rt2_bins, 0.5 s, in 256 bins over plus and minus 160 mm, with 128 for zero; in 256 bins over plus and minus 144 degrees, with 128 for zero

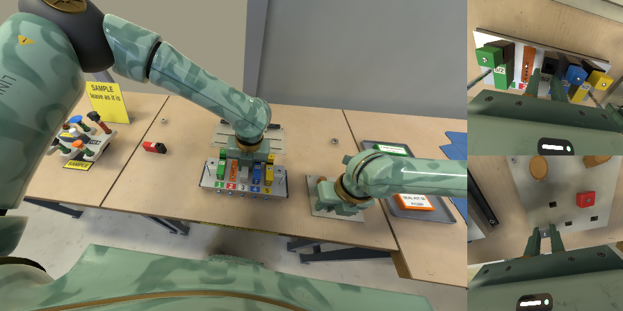R 330 -237 31, 0 0 -100, 1 -100 0, 19. L 416 5 65, 0 0 -100, 0 -100 0, 21. Base. Camera 157 9 495, 57 7 -82, 13 -99 0

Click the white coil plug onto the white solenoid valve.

0 128 128 130 128 128 128 255 128 128 129 128 128 128 171 128 128 128
